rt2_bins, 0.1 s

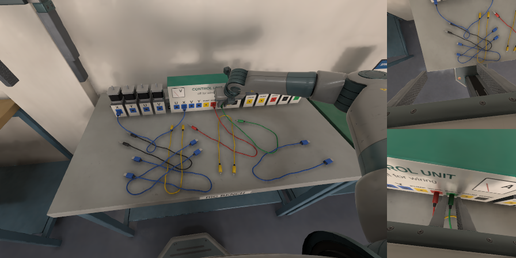R 753 -236 52, 51 -1 -86, 0 -100 0, 22. L 455 256 423, 0 0 -100, 0 -100 0, 128. Base. Camera 133 -9 591, 65 -8 -75, -12 -99 0

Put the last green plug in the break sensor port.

0 126 128 133 128 128 128 201 128 128 128 128 128 128 0 128 128 128
